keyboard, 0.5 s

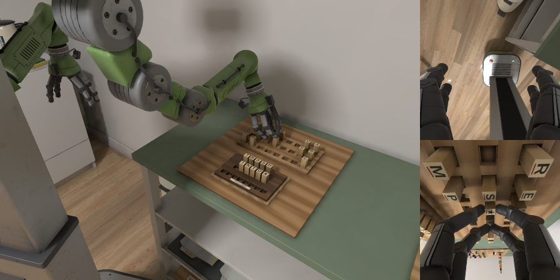R 205 602 873, 38 88 -30, 63 0 78, 14, tips 19 -14 147, 18 16 147, -18 6 147, -18 -7 147. L -461 472 903, 0 100 0, 97 0 -24, 126, tips 18 74 147, 18 -74 147, -18 -74 147, -18 74 147. Base. Camera 665, -1 58 81, 100 2 0

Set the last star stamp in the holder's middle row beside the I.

R> a2 r41 s2 x14 thumb 0 4 -1 index 0 -7 -3 middle 0 -7 -3 ring 0 6 -3
